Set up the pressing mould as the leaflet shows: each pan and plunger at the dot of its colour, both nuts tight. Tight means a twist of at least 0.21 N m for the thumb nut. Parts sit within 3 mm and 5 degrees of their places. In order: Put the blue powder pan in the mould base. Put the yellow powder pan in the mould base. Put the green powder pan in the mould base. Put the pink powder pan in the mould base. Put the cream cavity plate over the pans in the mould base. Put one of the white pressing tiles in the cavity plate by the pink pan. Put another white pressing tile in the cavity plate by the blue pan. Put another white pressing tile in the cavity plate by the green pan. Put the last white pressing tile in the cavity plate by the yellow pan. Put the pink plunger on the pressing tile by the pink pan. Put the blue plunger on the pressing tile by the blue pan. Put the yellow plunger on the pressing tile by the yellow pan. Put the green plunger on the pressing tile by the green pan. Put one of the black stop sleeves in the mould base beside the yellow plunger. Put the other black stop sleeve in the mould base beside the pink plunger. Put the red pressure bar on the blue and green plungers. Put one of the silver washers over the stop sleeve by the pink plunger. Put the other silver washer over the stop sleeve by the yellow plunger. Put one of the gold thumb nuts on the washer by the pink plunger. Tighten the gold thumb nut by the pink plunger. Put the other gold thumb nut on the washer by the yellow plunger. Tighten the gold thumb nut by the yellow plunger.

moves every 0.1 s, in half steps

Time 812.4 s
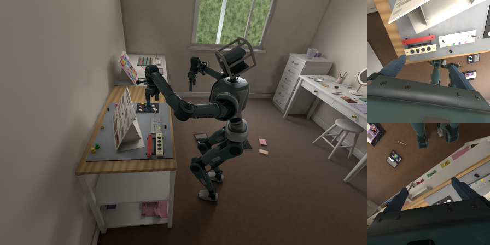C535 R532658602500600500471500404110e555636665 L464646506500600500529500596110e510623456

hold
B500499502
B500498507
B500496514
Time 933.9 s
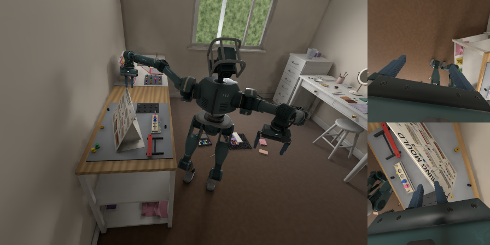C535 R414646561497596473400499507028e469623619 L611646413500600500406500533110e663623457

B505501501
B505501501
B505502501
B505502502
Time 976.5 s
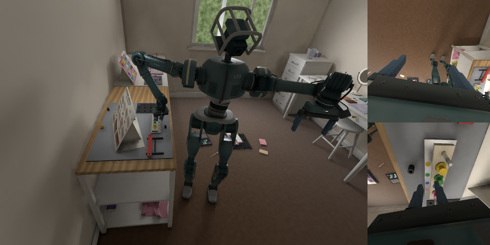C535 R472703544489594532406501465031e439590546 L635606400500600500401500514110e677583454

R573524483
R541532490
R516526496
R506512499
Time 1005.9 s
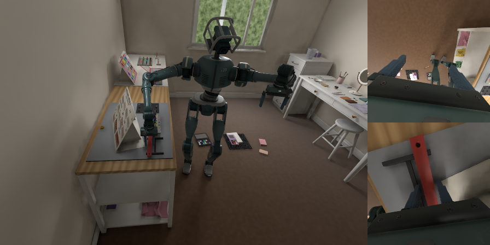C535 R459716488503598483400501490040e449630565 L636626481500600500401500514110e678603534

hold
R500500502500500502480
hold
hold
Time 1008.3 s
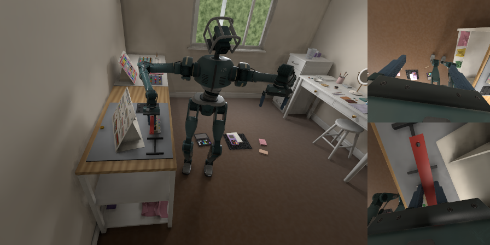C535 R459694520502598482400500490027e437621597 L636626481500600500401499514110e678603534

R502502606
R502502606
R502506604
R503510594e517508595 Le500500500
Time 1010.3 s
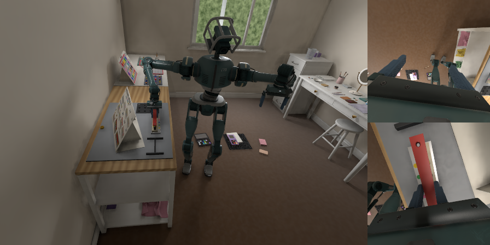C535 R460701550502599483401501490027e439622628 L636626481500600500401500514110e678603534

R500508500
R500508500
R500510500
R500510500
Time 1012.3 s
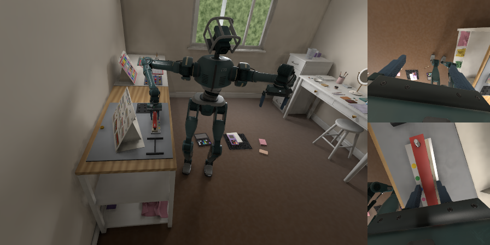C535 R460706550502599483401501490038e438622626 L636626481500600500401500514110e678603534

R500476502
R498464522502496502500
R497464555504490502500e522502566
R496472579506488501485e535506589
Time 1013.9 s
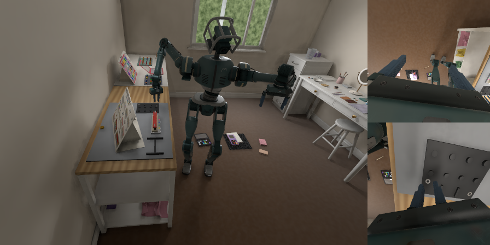C535 R456707621501600500413501451023e471592665 L636626481500600500401500514110e678603534

R498548522e454500462
R499530506e470508477
Re485506489
R500502500
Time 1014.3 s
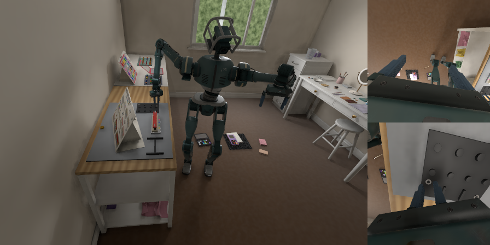C535 R456712622501600500413501451023e464592659 L636625481500600500401500514110e678603534

hold
hold
hold
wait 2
R502514500e487504489
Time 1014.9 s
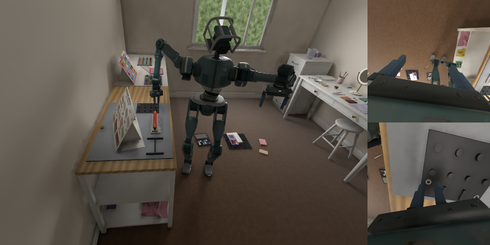C535 R456713622501600500413501451023e464593659 L636626481500600500401500514110e678603534

R502526500e476512482
R500528500e479518488
R500524500498500500500e488518497
hold
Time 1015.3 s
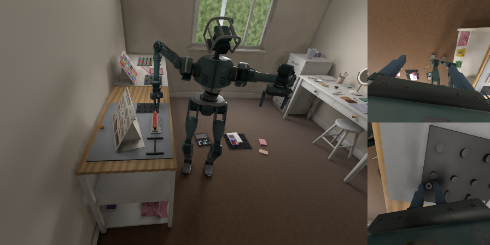C535 R456719622501600499413501451023e460596657 L636626481500600500401500514110e678603534

R500504500
hold
R500500500500500500489
hold
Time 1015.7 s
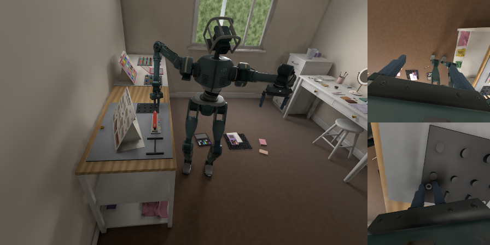C535 R456719622501600499413501451016e460597657 L636626481500600500401500514110e678603534

hold
hold
hold
hold
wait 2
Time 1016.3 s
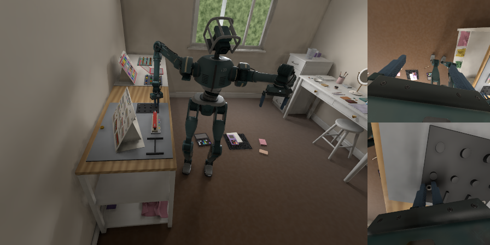C535 R456719622501600499413501451015e460597657 L636626481500600500401500514110e678603534

R500482500
R500462498
R501440486502500500500
R501426470502502500500
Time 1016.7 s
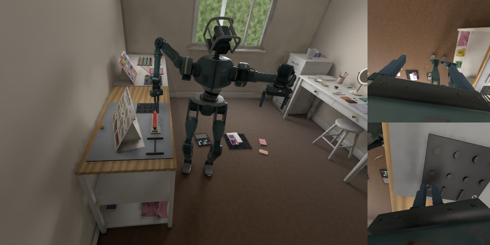C535 R456709620501600500413501451015e462589656 L636626481500600500401500514110e678603534

R503430445502506502500e520464494
R505446423502508502500e497494494
R503468407504508500500e466522479
R504486399504508500500e442542463
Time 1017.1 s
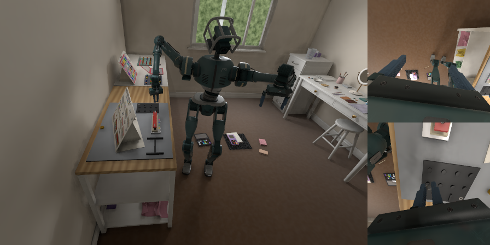C535 R457698603501600503410502456015e461586653 L636626481500600500401500514110e678603534

R504496397504508502500e433554452
R504500399504510502500e434560442
R505502403502510502500e442562437
R505502407502508502500e448560439
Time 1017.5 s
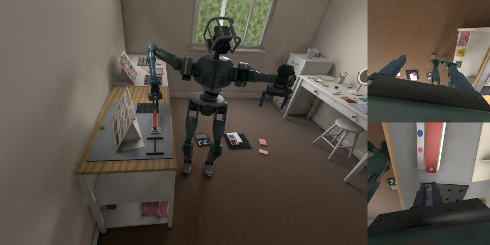C535 R458698581500600506407502462015e447599641 L636626481500600500401500514110e678603534

R503504431502506502500
R502506456
R502504480
hold
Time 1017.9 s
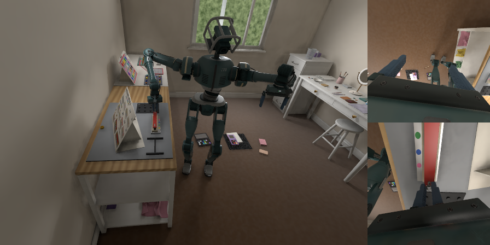C535 R458699573500600507407502464015e441606632 L636626481500600500401500514110e678603534

hold
hold
R500500500500502500500
hold
hold
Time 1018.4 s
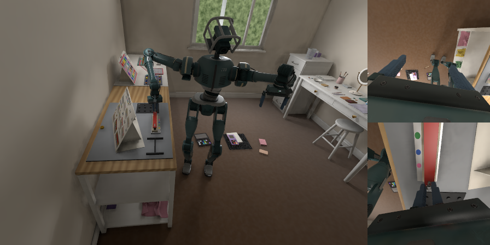C535 R458699573500600507406502465015e442606632 L636626481500600500401500514110e678603534

hold
R500502498
R500502498502500502500
R500502498
R500502498502500500500
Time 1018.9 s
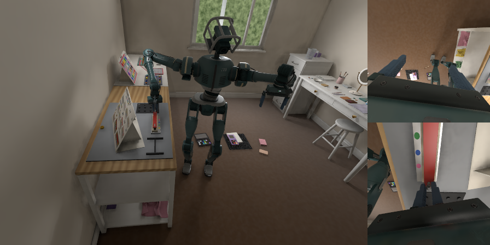C535 R458699572499600508406502465015e441607631 L636626481500600500401500514110e678603534

hold
R500502500
R500504502
R500504504
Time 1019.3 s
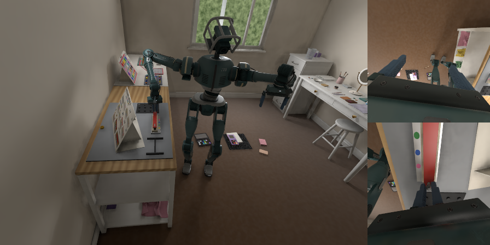C535 R458700572499600508406502465015e441607631 L636626481500600500401500514110e678603534

R500504504
R500506502
R500506500
R500506498
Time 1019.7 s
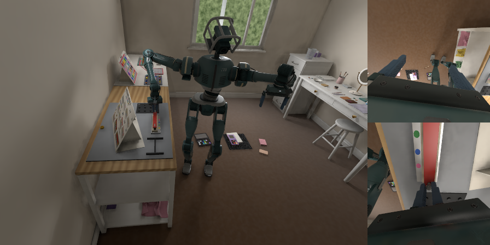C535 R458701573499600508406502465015e441608630 L636626481500600500401500514110e678603534

R498508498
R498508500
R500508500
R500510500
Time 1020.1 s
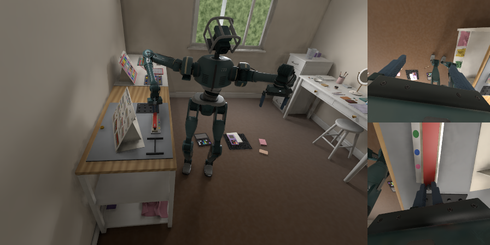C535 R458703573499600508406502465015e440608629 L636626481500600500401500514110e678603534

R500508500
R500506500
R500504500
hold
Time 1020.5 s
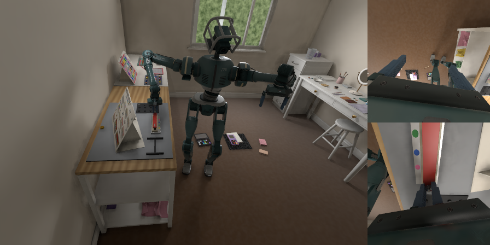C535 R458704573499600508406502465015e440609629 L636626481500600500401500514110e678603534

hold
R500500500500500500508
hold
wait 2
R500498500
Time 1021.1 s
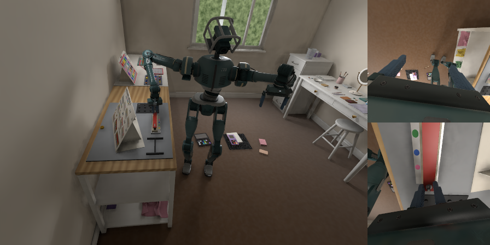C535 R458704573499600508406502465023e440609629 L636626481500600500401500514110e678603534

R500484500
R496470504
R480464524
R460468548498500500500
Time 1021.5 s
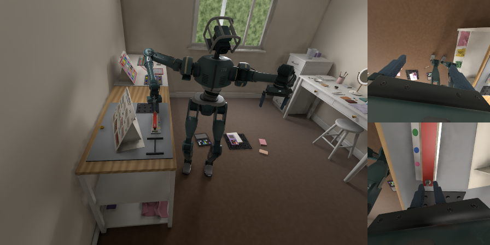C535 R456699575499600508406502465023e442605633 L636626481500600500401500514110e678603534

R446480565496500500500
R439494572e544458560
R439500574498500498500e541468552
R437500574496500498500e541472546
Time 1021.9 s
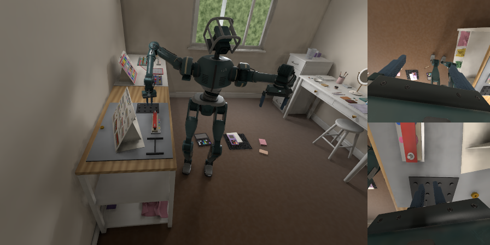C535 R445696588499600506406501465023e452595646 L636626481500600500401500514110e678603534

R437500574496500500500e536476539
R437500576496500500500e533486535
R437502574e529492533
R437506574498498500500e523504528
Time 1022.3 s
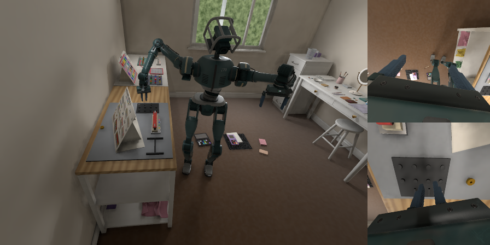C535 R429697607499600502406500465023e459592654 L636626481500600500401500514110e678603534

R439516572496498500500e514516525
R442530570
R455550555498500500500
R467564537
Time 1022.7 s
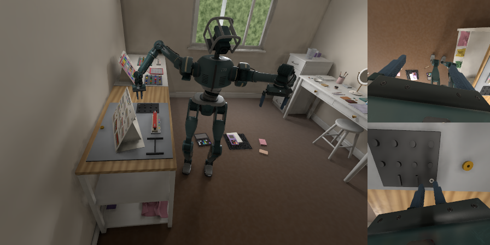C535 R417703621500600500406499465023e460597658 L636626481500600500401499514110e678603534

R482556520
R493540509
R500520502
hold
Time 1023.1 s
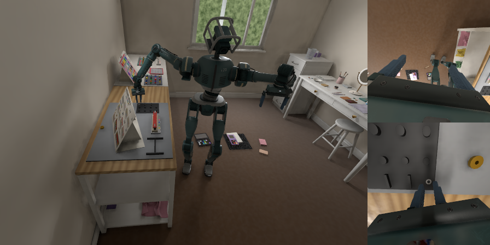C535 R415713624499600500406499465023e456602655 L636626481500600500401500514110e678603534

R500500500
hold
hold
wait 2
R500512500500500498500
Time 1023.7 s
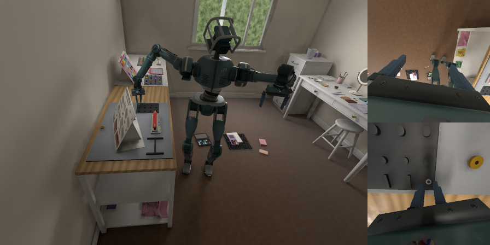C535 R415713624499600500406499465023e456602655 L636626481500600500401500514110e678603534

R500526498
R500530498
R500524500e494520499
Re498514502
